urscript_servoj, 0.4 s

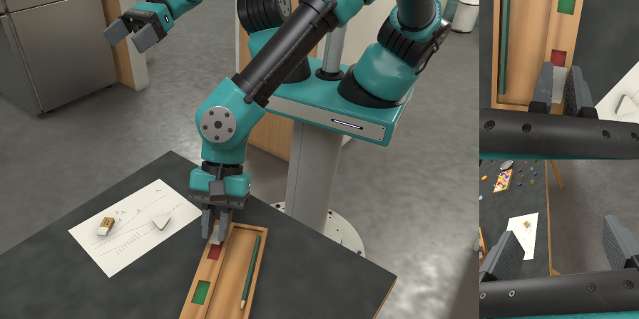R joints -7 11 145 25 -54 156, 490 -301 247, 94 -13 -32, -17 -98 -11, 94. L joints -14 53 88 111 -35 83, 699 60 49, 47 15 -87, 30 -95 0, 17. Camera 1061 321 549, -68 -40 -61, -51 86 0
servoj([-0.1186, 0.1959, 2.5380, 0.4350, -0.9380, 2.7304]) # right
rq_move(0) # right
servoj([-0.2368, 0.9313, 1.5285, 1.9421, -0.6168, 1.4541]) # left
rq_move(209) # left

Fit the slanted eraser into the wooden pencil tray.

servoj([-0.2143, 0.9549, 1.4798, 1.9657, -0.6136, 1.4049]) # left
rq_move(214) # left
